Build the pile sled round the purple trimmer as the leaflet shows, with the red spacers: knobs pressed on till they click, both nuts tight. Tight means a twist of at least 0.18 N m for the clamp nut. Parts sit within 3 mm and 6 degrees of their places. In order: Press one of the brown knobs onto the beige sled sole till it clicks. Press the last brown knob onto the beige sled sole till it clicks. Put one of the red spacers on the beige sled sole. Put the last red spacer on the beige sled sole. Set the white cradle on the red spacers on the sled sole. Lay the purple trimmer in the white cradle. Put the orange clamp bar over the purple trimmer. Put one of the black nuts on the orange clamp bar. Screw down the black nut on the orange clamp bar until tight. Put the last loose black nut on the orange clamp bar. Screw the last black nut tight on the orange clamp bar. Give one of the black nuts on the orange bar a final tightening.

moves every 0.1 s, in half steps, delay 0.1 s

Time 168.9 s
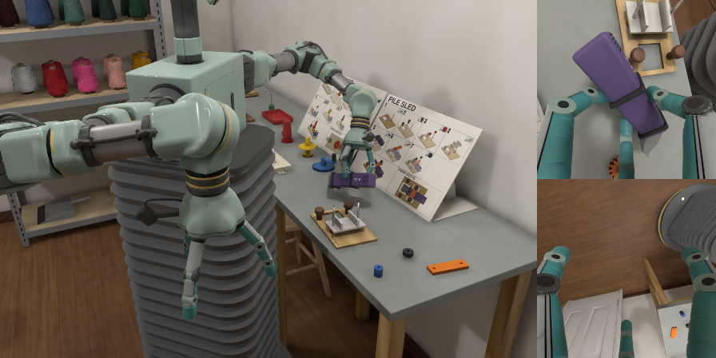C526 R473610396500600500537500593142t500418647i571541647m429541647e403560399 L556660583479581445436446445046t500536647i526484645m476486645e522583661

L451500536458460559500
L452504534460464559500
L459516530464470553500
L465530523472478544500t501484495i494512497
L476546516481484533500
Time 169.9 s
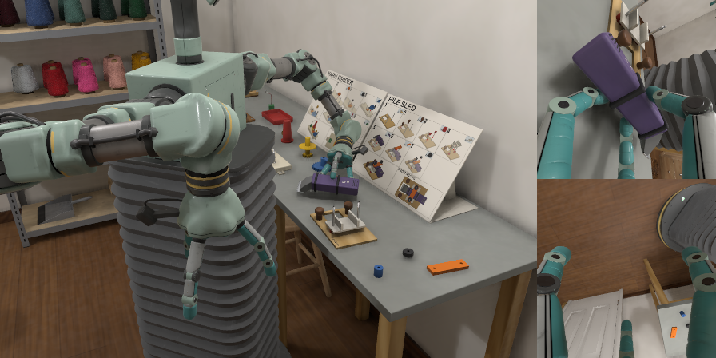C526 R473610396500600500537500593142t500418647i571541647m429541647e403561399 L545671590469543415490410458046t500535647i525484646m476486645e523591660

hold
L498498501
Lt501485495i495512496
hold
hold
L498498501
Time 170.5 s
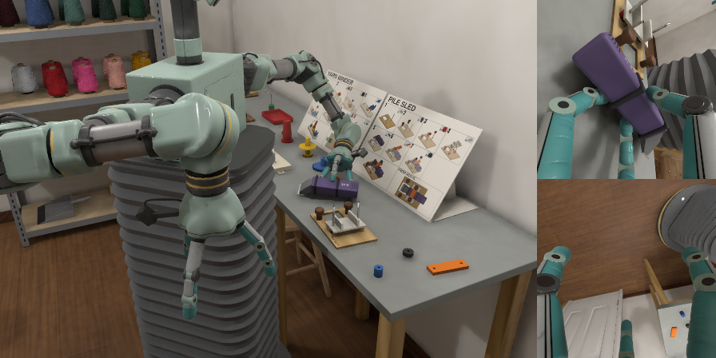C526 R473610396500600500537500593142t500418647i571541647m429541647e403560399 L544673590469544416490410457046t500535647i526484645m476486645e523592659

L501502502499502503500
L501508504499506504500
L501510504500508506500
L501512504502508506500
L499508503502506506500
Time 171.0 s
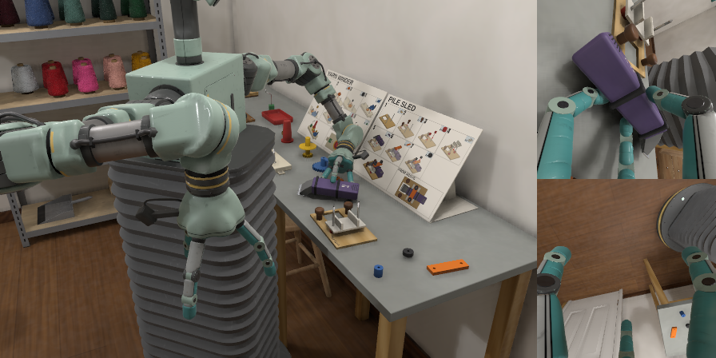C526 R473610396500600500537500593142t500418647i571541647m429541647e403561399 L545674591465543417490410458046t500535647i525484645m476486645e526593657

L499504503
Lt500492498i497506499m500504500
L496500501500500500500t500499500i501500500m500499500
Lt500501500i502499500m499499500
Lt500502500i503499500m497498500
